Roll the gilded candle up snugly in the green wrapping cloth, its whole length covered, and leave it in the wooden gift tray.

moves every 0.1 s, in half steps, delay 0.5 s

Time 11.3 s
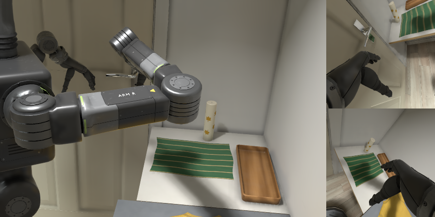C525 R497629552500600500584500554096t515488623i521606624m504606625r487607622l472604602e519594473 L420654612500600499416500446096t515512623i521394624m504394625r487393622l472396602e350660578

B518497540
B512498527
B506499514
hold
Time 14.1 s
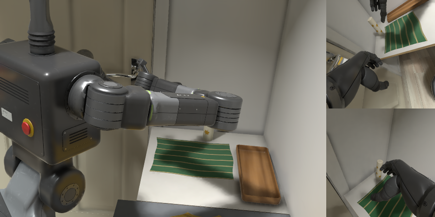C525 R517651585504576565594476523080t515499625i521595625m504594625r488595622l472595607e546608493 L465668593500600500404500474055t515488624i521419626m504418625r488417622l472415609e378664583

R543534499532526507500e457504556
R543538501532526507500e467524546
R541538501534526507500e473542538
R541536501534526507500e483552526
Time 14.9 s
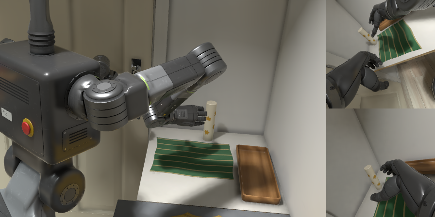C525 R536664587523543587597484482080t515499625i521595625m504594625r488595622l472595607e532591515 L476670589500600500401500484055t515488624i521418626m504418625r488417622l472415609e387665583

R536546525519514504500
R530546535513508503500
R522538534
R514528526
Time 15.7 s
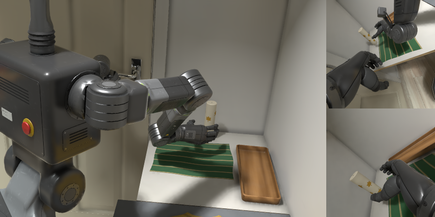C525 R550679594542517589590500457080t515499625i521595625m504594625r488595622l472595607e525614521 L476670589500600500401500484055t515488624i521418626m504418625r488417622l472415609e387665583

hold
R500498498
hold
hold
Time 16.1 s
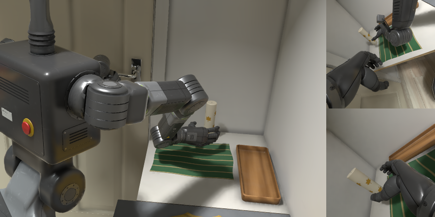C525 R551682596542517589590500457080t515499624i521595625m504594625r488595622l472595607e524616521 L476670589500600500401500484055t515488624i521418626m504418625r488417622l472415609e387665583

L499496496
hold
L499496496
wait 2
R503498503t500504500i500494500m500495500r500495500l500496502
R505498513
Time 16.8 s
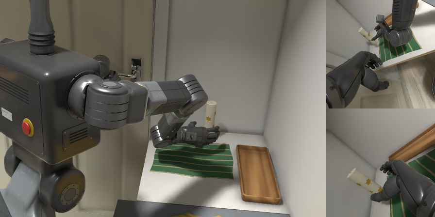C525 R551681596543517589590500457080t515499625i521595625m504594625r488595622l472595607e524616521 L476670589500600500401500484055t515488624i521418626m504418625r488417622l472415609e387665583

R510500527t500504500i500495500m500495500r500495500
R512502536t500504500i500495500m500495500r500495500l500495501
R517504543t500504500i500494500m500495500r500495500l500493501
R520506547t500504500m500495500r500495500
R520504545t500504500i500495500m500495500r500495500l500495500
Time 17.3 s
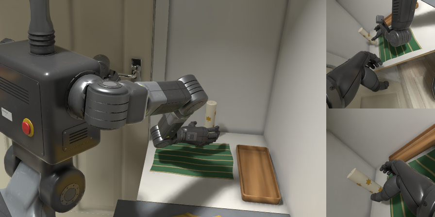C525 R552681597543517589590500457074t515502625i521590625m504591625r488591622l472592608e523616521 L476670589500600500401500484055t515488624i521418626m504418625r488417622l472415609e387665583

R518504537t500504500i500495500m500495500r500495500l500496500
R514502526t500504500i500495500m500495500r500495500l500496500
R509502514t500504500i500495500m500495500r500495500l500496500
Rt500504500i500495500m500495500r500495500l500496500
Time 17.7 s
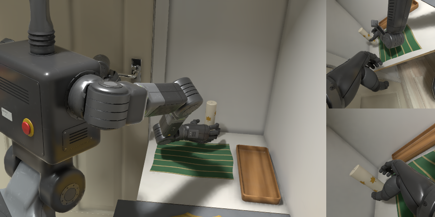C525 R555682606543517589590500457063t515506625i521584625m504585625r488585622l472585609e519620524 L476670589500600500401500484055t515488624i521418626m504418625r488417622l472415609e387665583

Rt500504500i500495500m500495500r500495500l500496500
Rt500505500i500495500m500495500r500495500l500496500
Rt500505500i500495500m500495500r500495500l500495500
Rt500505500i500495500m500495500r500495500l501495500
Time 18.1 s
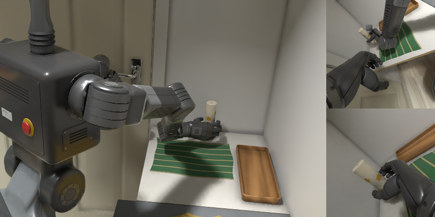C525 R558683612543517589590500457053t515511625i521578625m504579625r488579622l472580609e515625525 L476670589500600500401500484055t515488624i521418626m504418625r488417622l472415609e387665583

Rt500505500i500495500m500495500r500495500l501495500
Rt499500500i500495500m500495500r500499500l500495500
Rt500506499i500498499m500499499r500499500l500495500
Rt501516497i500495498m500498498r500498499
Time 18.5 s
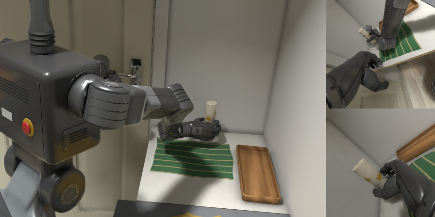C525 R558684612543517589590500457041t515516625i521572625m504573625r488573622l472575609e514625525 L476670589500600500401500484055t515488624i521418626m504418625r488417622l472415609e387665583

Rt502525494i500492497m500496498r500497499
Rt502525494i500490497m500494498r500496499
Ri499488497m500493498l500499500
hold
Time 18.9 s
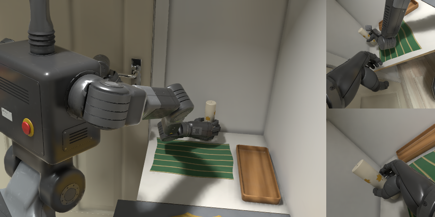C525 R558684612543517589590500457038t515516625i521568626m504569626r488570622l472568609e514625525 L476670589500600500401500484055t515488624i521418626m504418625r488417622l472415609e387665583

R499496496t500522495
hold
hold
hold
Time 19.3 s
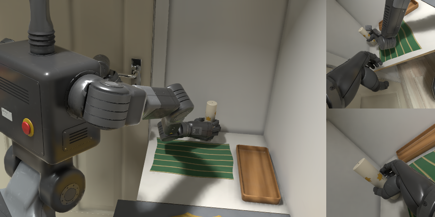C525 R558684612543517589590500457034t516520624i521569625m504570625r487570622l472567609e514625525 L476670589500600500401500484055t515488624i521418626m504418625r488417622l472415609e387665583

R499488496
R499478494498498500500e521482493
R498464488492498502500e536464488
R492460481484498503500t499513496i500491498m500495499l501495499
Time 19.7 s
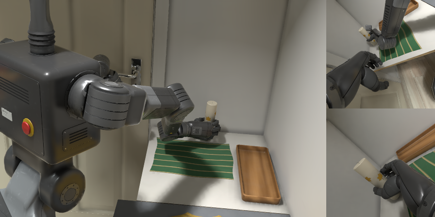C525 R558683612543517589590500457034t516520624i520569625m504570625r487570622l472566609e515625525 L476670589500600500401500484055t515488624i521418626m504418625r488417622l472415609e387665583

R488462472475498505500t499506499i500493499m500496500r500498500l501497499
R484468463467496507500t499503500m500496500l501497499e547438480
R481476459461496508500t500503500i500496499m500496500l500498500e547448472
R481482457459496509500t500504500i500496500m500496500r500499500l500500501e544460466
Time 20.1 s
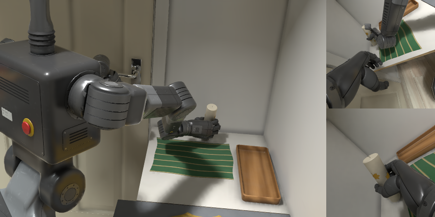C525 R557681611542519589590500457010t516537621i520559622m504564623r488567621l472567610e518622524 L476670589500600500401500484055t515488624i521418626m504418625r488417622l472415609e387665583

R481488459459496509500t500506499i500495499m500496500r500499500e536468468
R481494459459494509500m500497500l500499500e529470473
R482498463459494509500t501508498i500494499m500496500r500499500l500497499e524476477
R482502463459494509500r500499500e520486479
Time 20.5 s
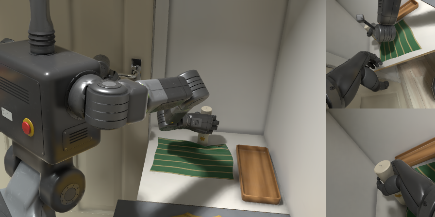C525 R555676605540538584591495459000t515541620i520553622m504559623r488565621l473563609e527610520 L476670589500600500401500484055t515488624i521418626m504418625r488417622l472415609e387665583

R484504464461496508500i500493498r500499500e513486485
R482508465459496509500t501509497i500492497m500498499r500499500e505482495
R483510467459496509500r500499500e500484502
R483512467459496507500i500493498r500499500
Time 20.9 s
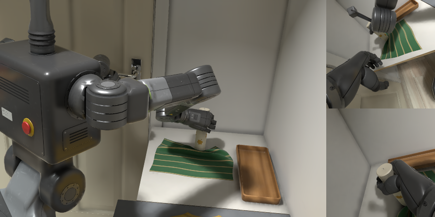C525 R551676597534561571593490464000t514541621i520552623m504555623r488564621l472563609e533604515 L476670589500600500401500484055t515488624i521418626m504418625r488417622l472415609e387665583

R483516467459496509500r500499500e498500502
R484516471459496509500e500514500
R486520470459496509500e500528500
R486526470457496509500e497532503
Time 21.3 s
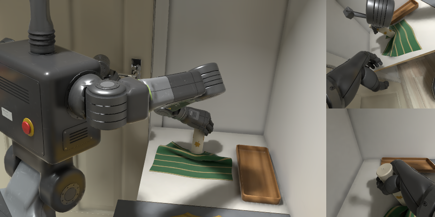C525 R547678590529579554594486470000t515541621i521551623m504552622r488563621l472562609e535601513 L476670589500600500401500484055t515488624i521418626m504418625r488417622l472415609e387665583

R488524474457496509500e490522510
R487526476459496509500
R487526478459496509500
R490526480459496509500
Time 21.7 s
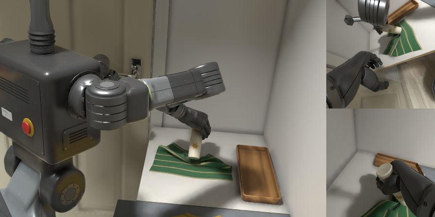C525 R544683584523592531596484476000t515541621i521551624m504552622r488562621l473562609e535603512 L476670589500600500401500484055t515488624i521418626m504418625r488417622l472415609e388665583

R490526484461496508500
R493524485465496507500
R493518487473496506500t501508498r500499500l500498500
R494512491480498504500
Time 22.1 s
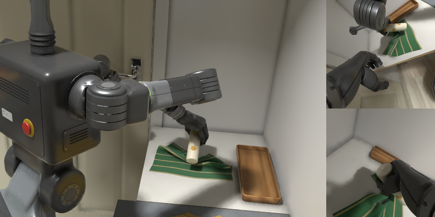C525 R541689577516599503597484484000t515541621i521551624m504552622r488562621l473562609e532607515 L476670589500600500401500484055t515488624i521418626m504418625r488417622l472415609e388665583

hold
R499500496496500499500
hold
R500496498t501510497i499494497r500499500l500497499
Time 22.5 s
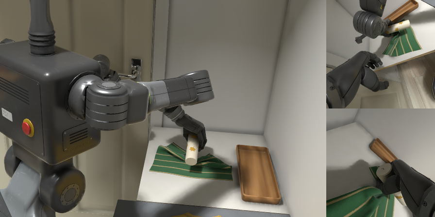C525 R540693575512598483598486489000t515540621i521551624m504552622r488562621l473562609e528610519 L476670589500600500401500484055t515488624i521418626m504418625r488417622l472415609e388665583

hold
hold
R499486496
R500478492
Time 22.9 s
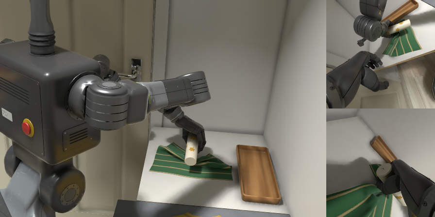C525 R540694574512597479599486490000t515540622i521551624m504552622r488561621l473562609e526611520 L476670589500600500401500484055t515488624i521418626m504418625r488417622l472415609e388665583

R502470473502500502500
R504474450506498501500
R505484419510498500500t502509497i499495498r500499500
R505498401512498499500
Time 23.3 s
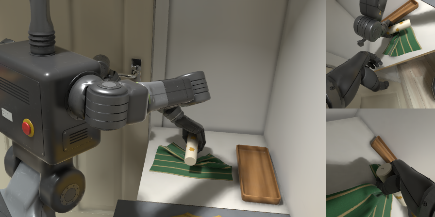C525 R540694574512597479599486490000t515540622i521551623m504552622r488560621l473561609e526611520 L476670589500600500401500484055t515488624i521418626m504418625r488417622l472415609e388665583

R505506389514498499500
R504510395514496499500t501508498r500499500
R504518411510496500500
R501528436506498501500
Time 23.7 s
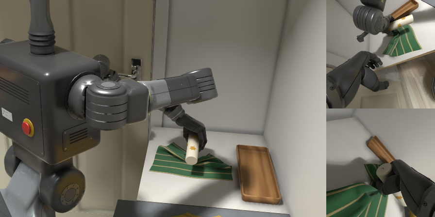C525 R540690566512598483599486491000t515540622i521551623m504552622r488560621l473561609e534606514 L476670589500600500401500484055t515488624i521418626m504418625r488417622l472415609e388665583

R501534465
R499536486
R500524498
R498514500
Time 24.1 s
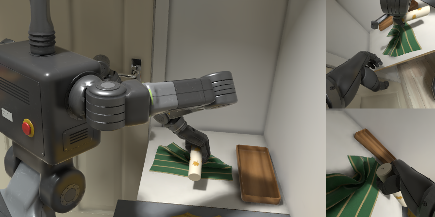C525 R541692547513599492599486492000t515540622i520551623m504552622r488559621l473561609e544603499 L476670589500600500401500484055t515488624i521418626m504418625r488417622l472415609e388665583

R498504498
hold
hold
R500496500
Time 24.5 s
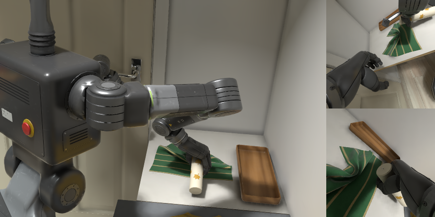C525 R541699543513599493599487492000t515540622i520551623m504552622r488558621l473561609e545607497 L476670589500600500401500484055t515488624i521418626m504418625r488417622l472415609e388665583

hold
R500498500502500500500t500504499i500498499l500499500
Rt500499500i500499500l500500501
Ri500501500m500501500r500501500l500501500
Rt500499500i500501500m500502500r500502500l500502500
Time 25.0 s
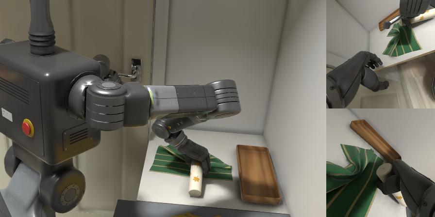C525 R541700543513599493599487492000t515540622i520551623m504552622r488558621l473561609e545608497 L476670589500600500401500484055t515488624i521418626m504418625r488417622l472415609e388665583

Rt500499500i500502500m500503500r500503500l500502499
Rt500498500i500503500m500504500r500504500l500503500
R498496498t500489501i500512501m500512502r500509500l500508500
Rt500480501i500522501m500517502r500512501l500513500
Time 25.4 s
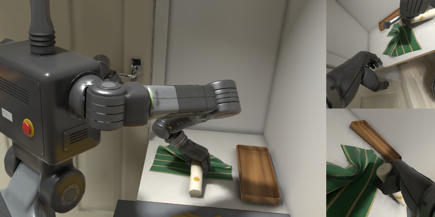C525 R542700543513599494599486492000t515538622i520552623m504552622r488558621l473562609e545608497 L476670589500600500401500484055t515488624i521418626m504418625r488417622l472415609e388665583

Rt500472500i500526501m500520502r500513501l499513501
Rt500473499i501522500m500514501r500514501l500515500
Rt500483499i501509500m500513500r500510500l500509500
Rt499494500i501501501m500507501
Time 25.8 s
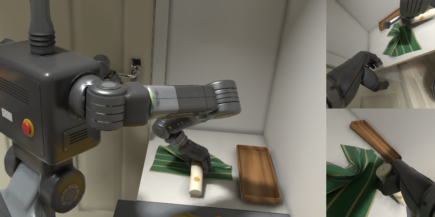C525 R542700543513599494599487491006t515535623i520555623m504555622r488562621l473565609e545608497 L476670589500600500401500484055t515488624i521418626m504418625r488417622l472415609e388665583

Rt499500501i500497501
Rt500503501r500501500
Rt500504501
Rt500505501
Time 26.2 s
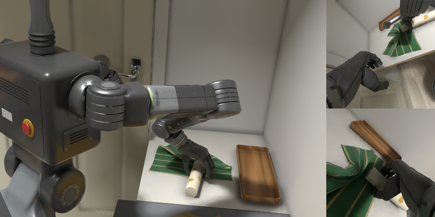C525 R541700543513599494599486491060t516505623i521584625m504577625r488579622l472583610e545608497 L476670589500600500401500484055t515488624i521418626m504418625r488417622l472415609e388665583

Rt500506500
Rt500506500
R500500498500500498500t500505500
Rt500504500
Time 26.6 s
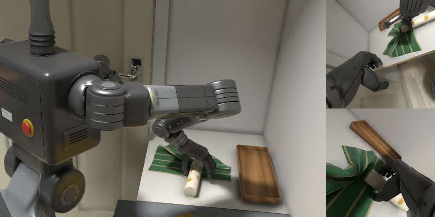C525 R541700543513599494599487491064t515504624i521582626m504583626r488583622l473585609e545608497 L476670589500600500401500484055t515488624i521418626m504418625r488417622l472415609e388665583

hold
hold
Rt500502500
hold
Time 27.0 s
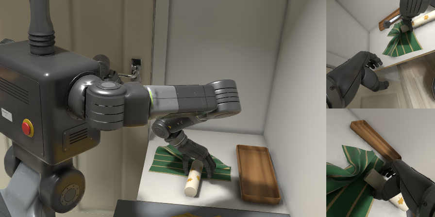C525 R541700543513599494599487491058t515510624i521582626m504583626r488583622l473585609e545608497 L476670589500600500401500484055t515488624i521418626m504418625r488417622l472415609e388665583

R500498500 L502500500
R498488500t500501500 L519510502505504503500
R496474501 L540522504507510505500
R494454501t500499500 L570538510514516507500
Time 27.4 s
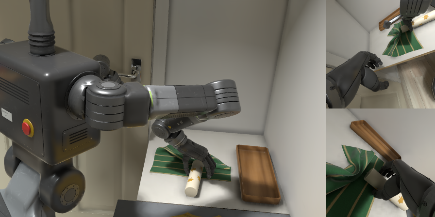C525 R541700543513599494599486491056t515512624i521582626m504583626r488583622l473585609e545608497 L476670589500600500401500484055t515488624i521418626m504418625r488417622l472415609e388665583

R495442503 L591552513517520511500
R502440512501498494500t500498500 L603560515521522512500
R513450522501494487500 L605562514521522512500
R530464537503490477500t500499500 L603562515521522510500
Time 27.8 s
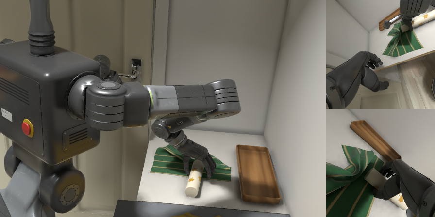C525 R541699543513599494599486491055t515513624i521582626m504583626r488583622l473585609e545607497 L478671590499600502401499485055t515488624i521418626m504418625r488417622l472415609e390664583

R543478548506488470500 L595562515519522510500
R552486554507486464500 L570562510514516507500
R555488558507484464500 L544560505509510504500
R555488556506484462500 L519550502
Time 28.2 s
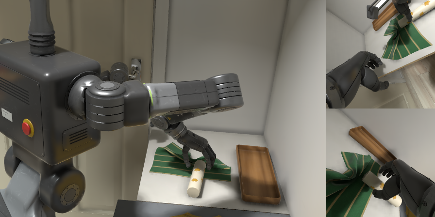C525 R541689545516599494598484492056t515512624i521582626m504583626r488583622l473585609e545601497 L495681593493599513400493498055t515488624i521418626m504418625r488417622l472415609e405662584

R551490557507484466500 L504534501
R542496554506484472500 L494518501502498498500
R532504555504486481500 L489508504502494498500
R517514552502486489500 L480502512500484500500
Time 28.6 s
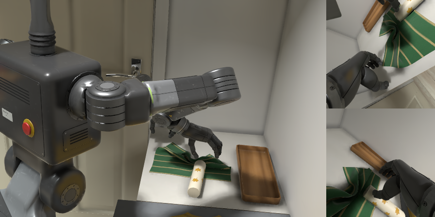C525 R551685554535594499594465499056t515511624i521582626m504583626r488583622l473585609e542601503 L511693596488596524401485509055t515488624i521418626m504418625r488417622l472415609e418658582

R506518550503488495500 L471502518500476500500
R502518540502490498500 L464502524500472500500
R500512529500492500500e491524508 L462502524500472500500
R499506515 L462502524500472502500
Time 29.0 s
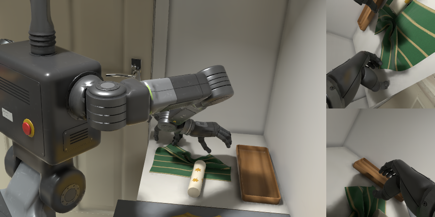C525 R561683565553585507585447507056t515511624i521582626m504583626r488583622l473585609e538603508 L512699596489596526401486509055t515488624i521418625m504418625r488417622l472415609e417659580

L464502524500472502500
R500498500 L469502519500476502500
L475502516498480502500
hold
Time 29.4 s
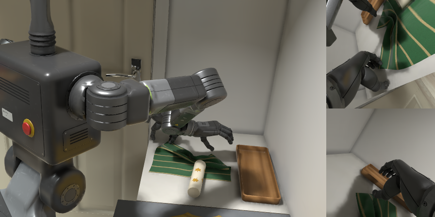C525 R563687574555583512582444513056t515511624i521582626m504583626r488583622l473585609e535607512 L507699599486596524401487495055t515488624i521418625m504418625r488417622l472415609e413661580

L491502504i500501500
hold
hold
hold
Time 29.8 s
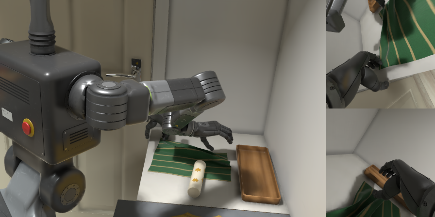C525 R563688575554583512582444514056t515511624i521582626m504583626r488583622l473585609e535608512 L502699603482596521403487479055t515488624i521418625m504418625r488417622l472415609e410663580

hold
R496498501
hold
hold
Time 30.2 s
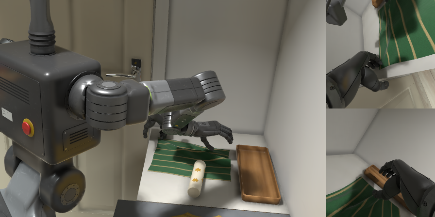C525 R563688576554583512582444514056t515511624i521582626m504583626r488583622l473585609e535608512 L501699604481596520404487476055t515488624i521418625m504418625r488417622l472415609e410663580

hold
R512498510500498500500t500497500i500503500m500502500r500503500l500503500 L496500501
R529500520500494500500t500495500i500505500m500504500r500505500l500502500 Li500502500
R550504534502492500500t500496500r500504500
R563506544502488500500l500502500e499526496
R563514544500488500500l500501500e497540495
R555522537500490500500l500502500 L498502498
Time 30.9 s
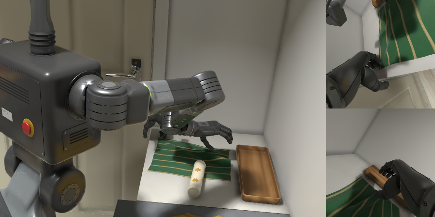C525 R563688576554583512582444514056t515511624i521582626m504583626r488583622l473585609e535608512 L501699604481596520404487476055t515488624i521418625m504418625r488417622l472415609e410663580

R536532525500492500500
R520532516
R508526507 Li501500500
R501516504502498498500
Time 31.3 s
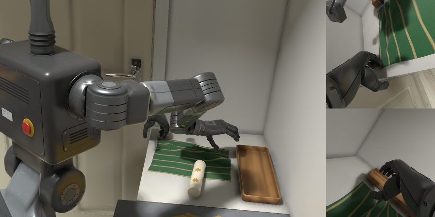C525 R572689583553583516581444518065t515507624i521587626m504586626r488587622l472589609e534612511 L500699604481596520404486476055t515488624i521419625m504418625r488417622l472415609e410663580

R500506510502496498500 Li500499500
R501504516500494500500
R503504526500492500500
R503502532500492500500t501496501
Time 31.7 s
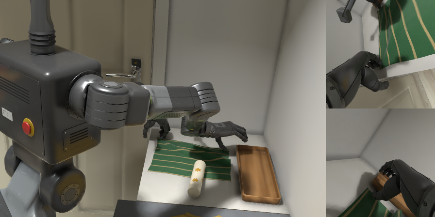C525 R579695588552583518580445522065t515507624i521587626m504586626r488587622l473590609e531619513 L501699604481596520404486476055t515488624i521419625m504418625r488417622l472415609e410663580

R501502535500490500500 Li501500501
R501502535500490500500t502495500
R500500527500492500500t502495500
R498492519500494500500t503495500 L498500498i501499500
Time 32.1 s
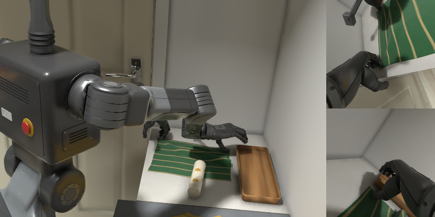C525 R580696590552583520579444524062t514509624i521587626m504586626r488587622l473590609e530620514 L500699604481596520404486476055t515488624i521418625m504418625r488417622l472415609e410663580

R497472505t503494500 L498492498
R490454492500502502500 L495482497i501498500
R476450464497512507500t500500499 L491460494500500498500
R454462438492520512500t499503500 L481440490497500497500i499500500
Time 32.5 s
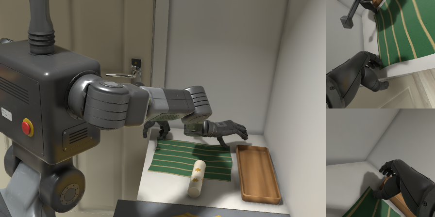C525 R581696597551583523578444529063t514509625i521587626m504586626r488587622l473590609e526623517 L500699604481596520404486476055t515488624i521419626m504418625r488417622l472415609e410663580

R441476414489526517500 L463430479492502491500
R433484404488530519500t499502500 L444428467487504488500
R431488398486532521500 L428430460483506485500
R429488398487532523500 L423430457483506485500
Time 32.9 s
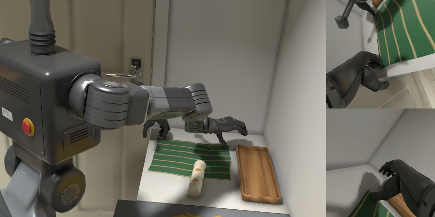C525 R580691598550584523578445530068t516503625i521587626m504586626r488587622l473590609e531616515 L500698604481596520404486476055t515488624i522418626m504418625r488417622l472415609e410662580

R432488400487532523500 L423430457483506485500
R432490400486532521500 L428432458483506485500
R431490398486532521500 L440444466483506489500
R431490398484532522500e517482474 L456458475488504492500
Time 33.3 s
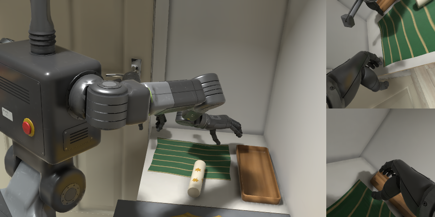C525 R569687582544589510588455519065t515507625i521587626m504586626r488587622l473590609e537607509 L493685600487598515403491478055t515488624i521418626m504418625r488417622l472415609e401663582

R431490396485532524500e517484472 L476478485
R434490400486532521500e515486474 L490490492
R445490414488528519500e515496472 L497498497498500500500
R458494437491520514500 L500498498
